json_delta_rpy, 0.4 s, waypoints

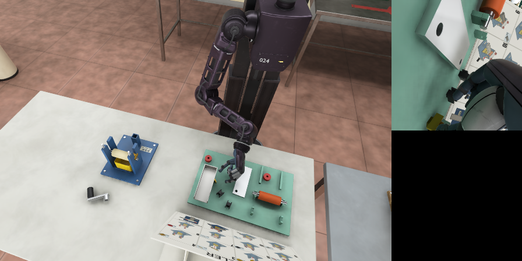R 482 -141 40, 40 -75 -53, 85 52 -9, 22, tips 13 15 105, 13 64 105, 5 36 63, -9 34 56, -18 32 50. Base. Camera 891 -237 860, -60 -4 -80, -9 100 3

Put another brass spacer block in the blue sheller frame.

{"arm": {"position": {"x": 16.2, "y": -37.0, "z": -15.7}, "rotation": {"roll": 0.1, "pitch": -0.2, "yaw": 0.0}, "thumb": {"thumb_x": -0.1, "thumb_y": 0.1, "thumb_z": 0.0}, "index": {"index_x": -0.3, "index_y": -0.8, "index_z": 0.1}, "middle": {"middle_x": 0.0, "middle_y": 0.8, "middle_z": -0.4}, "ring": {"ring_x": -0.1, "ring_y": 0.1, "ring_z": -0.5}, "little": {"little_x": -0.1, "little_y": -0.1, "little_z": -0.5}}}
